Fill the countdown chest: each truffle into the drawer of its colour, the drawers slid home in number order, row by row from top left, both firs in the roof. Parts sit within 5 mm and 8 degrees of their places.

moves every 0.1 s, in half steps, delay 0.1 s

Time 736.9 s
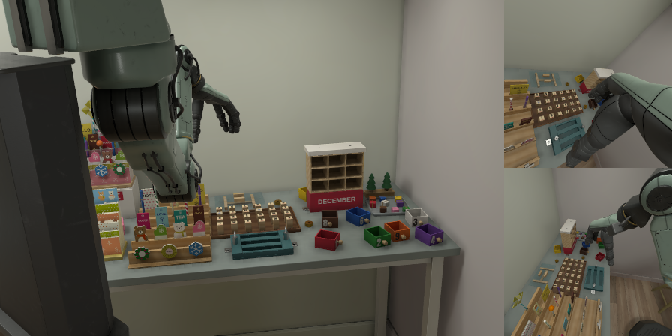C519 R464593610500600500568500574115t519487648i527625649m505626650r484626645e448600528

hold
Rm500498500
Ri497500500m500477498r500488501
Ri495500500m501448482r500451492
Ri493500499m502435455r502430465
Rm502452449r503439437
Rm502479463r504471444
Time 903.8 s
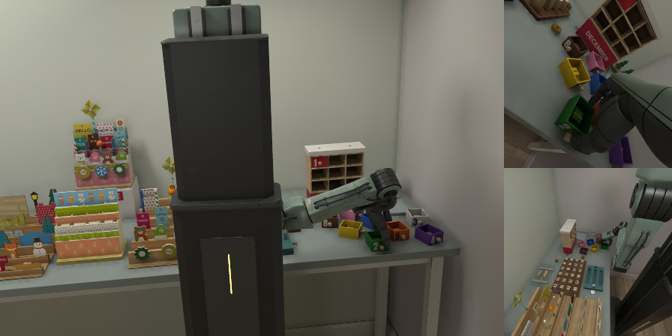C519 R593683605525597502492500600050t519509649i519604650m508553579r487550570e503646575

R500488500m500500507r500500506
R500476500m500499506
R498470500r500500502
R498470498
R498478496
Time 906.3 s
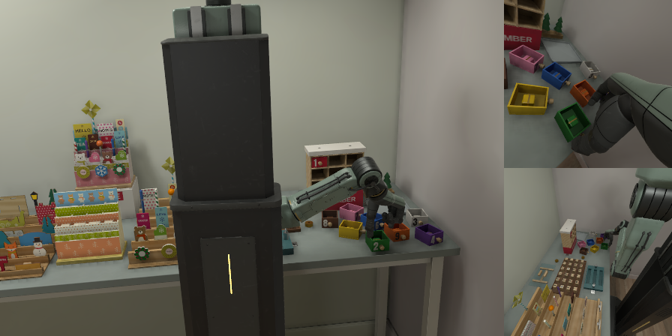C519 R592674600494599509584500555051t519508649i519604650m508552589r487548579e492648576

R498500494510534504500
R498500494510532502500
R498500494510532504500
R498502494510530504500
R498500496508526502500
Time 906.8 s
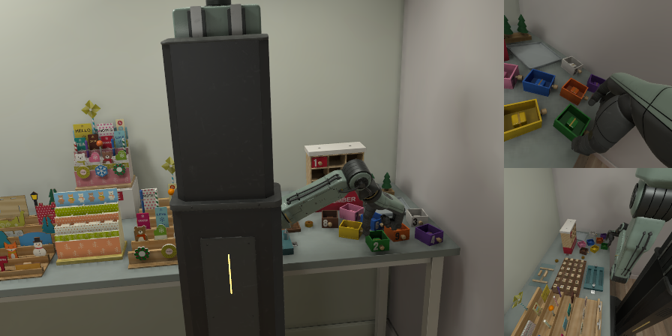C519 R591674599494597522597500525051t519508649i519604650m508552589r487548579e486649576

R496500496506520500500
R498500496504512500500
R498502496502506500500
R500500498500502500500
hold
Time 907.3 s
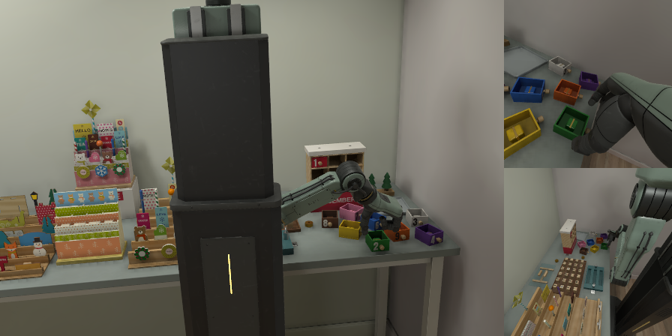C519 R591674598498596528600500509051t519508649i519604650m508552589r487548579e481649576

hold
R500520500t500501500i500498500
R500540500t500505500i500495500
R500542500500502500500i500495500
R500532500t500505500i500495500
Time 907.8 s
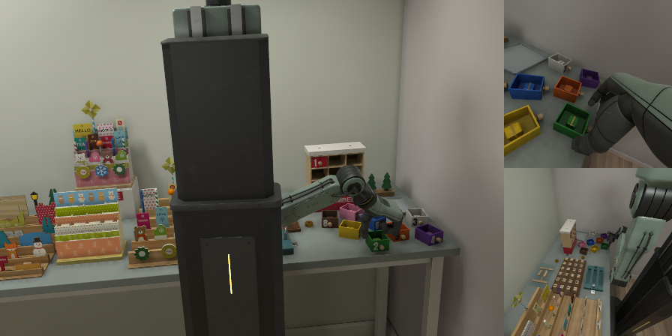C519 R591678598497596528600500509049t519509649i519602650m508552589r487548579e480649576

R500518500t500502500
Rt500506500i501493500m500500498r500500498
Rt500499500i500499500m500500501r500500501
Rt500501500i500501500r500500501
Rt500501500i500499500
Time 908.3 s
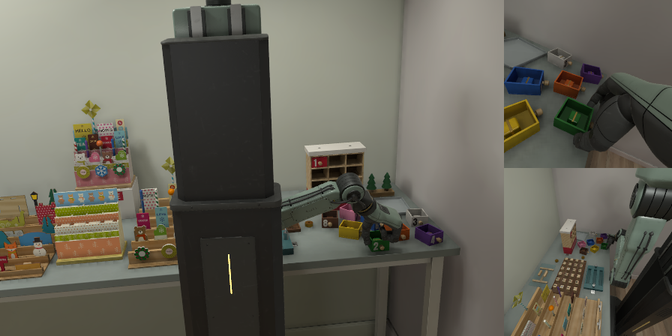C519 R591683598498596528600500508038t519516649i520594650m508552588r487548578e479649576

Rt500505500i500495500
Ri500495500
Rt500505500i500495500
Rt500504500i500499500
Rt500502500i500497500m500500499
Rt501507499i501492499m500500497r500500497
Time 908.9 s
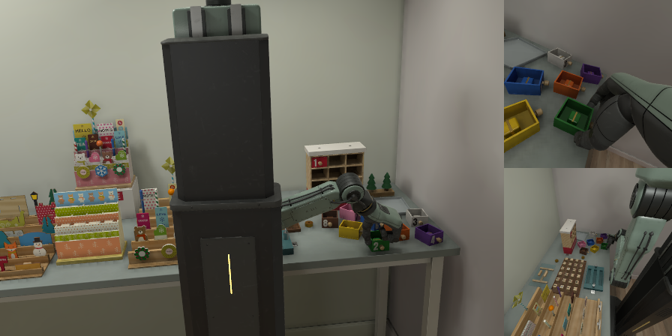C519 R591683598498596528600500508034t519519649i519592650m508552590r487548580e479649576

Rt501512498i502487498m500499496r500500496
Rm500500496
Rt501513498i502487498m500500496r500500496
R500496500i501487498m500500496
R498480504502500500500m500500496r500500497
R496462510504500502500m500500496r500501497
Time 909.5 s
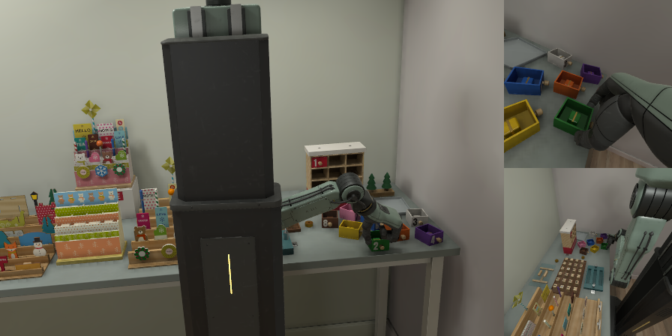C519 R591682598498596528600500508032t520520649i520590650m508552584r487548574e479649576

R489448532504500502500
R483438556m500500496r500501497
R478436573
R474440579500498500500m500501497r500501497
R472444583
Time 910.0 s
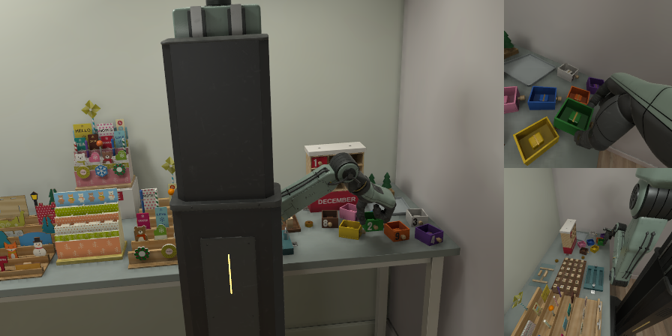C519 R587668609498596530600500507032t520520649i519590650m508552578r487550570e481649576

R472446585
R472446585m500501499r500501499
R474446583
R472448583
R472448585
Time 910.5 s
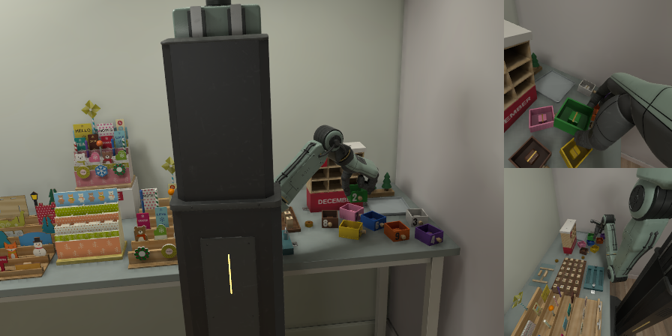C519 R579653632498596529600500508033t520520649i519590650m508554576r487551568e487649580

R474450583
R476452579
R480462571
R485474556
R493486532
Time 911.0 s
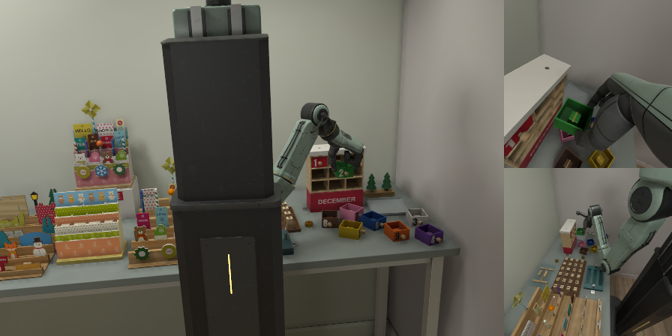C519 R572640655498596529600500508033t520520649i519590650m508554576r487551567e497646591

hold
hold
R500500498502498500500
hold
hold
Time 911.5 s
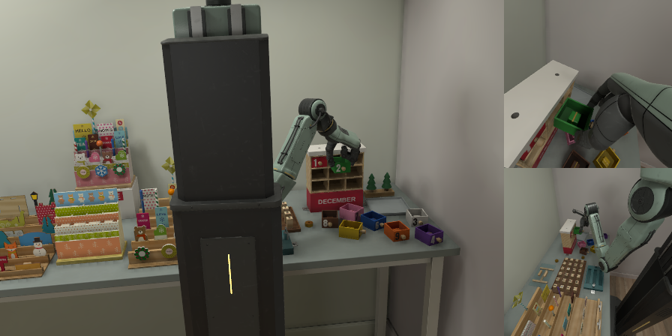C519 R571638659497595530600500509033t520520649i519590650m508554576r487551567e498646594

R500500502
R500498504
R500498510
R498500516
R498500520
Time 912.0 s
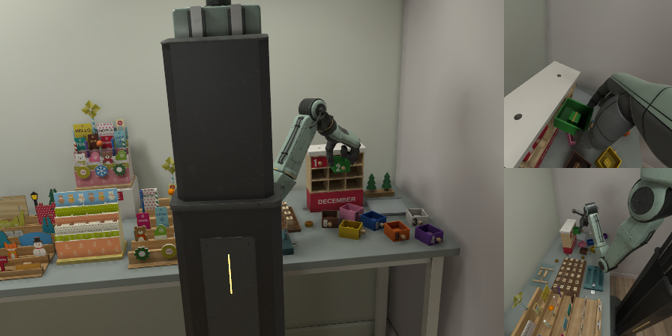C519 R571638660497595530600500509033t520520649i519590650m508554576r487551567e499645595

R498500518
R498500510
hold
R500500500502500500500
hold
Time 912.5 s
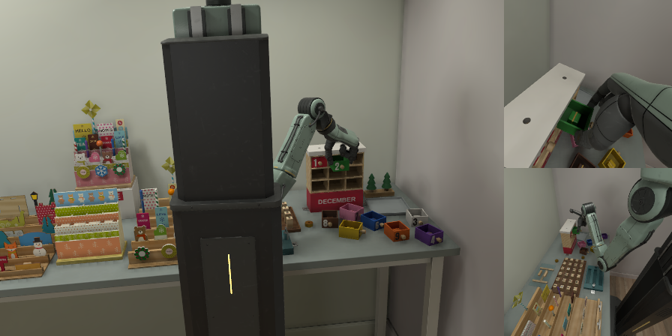C519 R571638664497595530600500509033t520520649i519590650m508554576r487551567e499645596

hold
R496500518
R495500536
R497498542
R497498538
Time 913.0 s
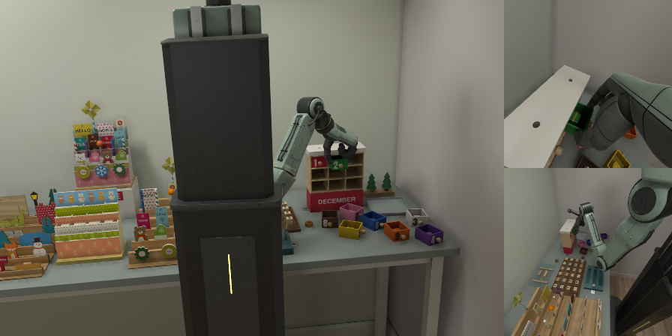C519 R571638669497595531600500509033t520520649i519590650m508554576r487551567e500645598

R497500522
hold
R500498500500500500500
hold
Rt500510499i502490499
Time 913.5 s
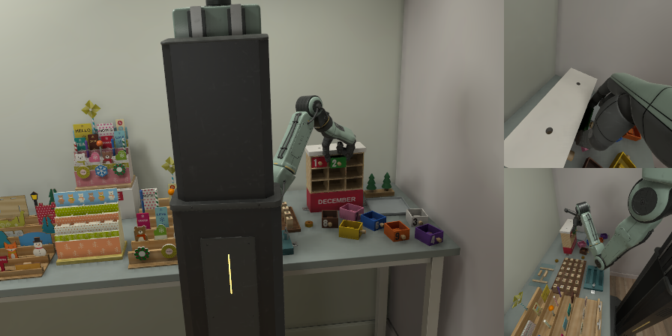C519 R570638673497595530600500509033t520520649i519590650m508554576r487551567e501644601

R500500500t500503500i501497500
Rt500499500i500501500
hold
Rt500499500i499501500
Rt500499500
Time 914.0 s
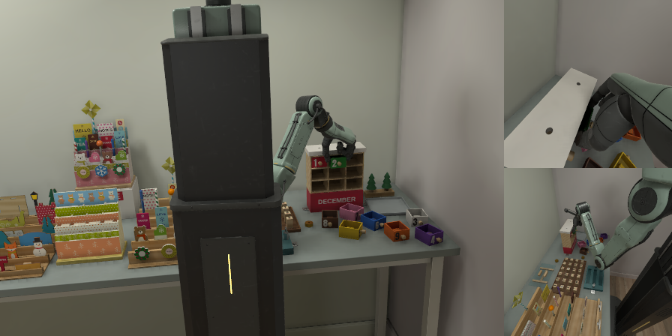C519 R570638673497595530600500509035t519518649i520592650m508554576r487551567e501644601

Rt500497500i500503500
Rt500494500i500506500m500499504r500499503
Rt500496500m500499507r500498507
Rm500501508r500497508
Rm500500507r500498508
